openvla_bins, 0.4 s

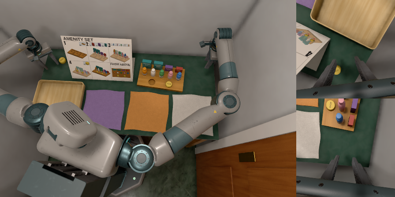R 363 -219 1134, 0 33 94, 11 -94 33, 44. L -623 -218 1188, 1 35 94, -86 49 -17, 62. Base. Camera 1161, 0 -34 -94

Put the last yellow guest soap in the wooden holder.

128 128 128 128 128 128 88 133 95 161 128 128 127 123 128 128 128
